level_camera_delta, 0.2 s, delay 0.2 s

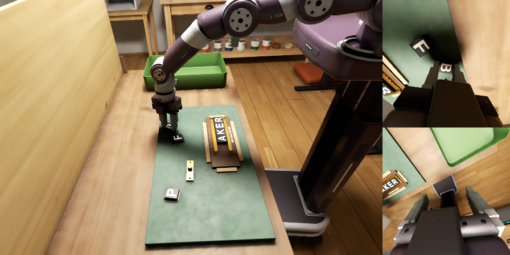R 172 330 919, -1 100 1, 28 0 96, 94. L -103 540 639, -1 100 0, -88 0 47, 35. Base. Camera 1431, -2 66 75, 100 4 0

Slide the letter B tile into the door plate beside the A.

R500500500 L501484499500499500489 B500500500
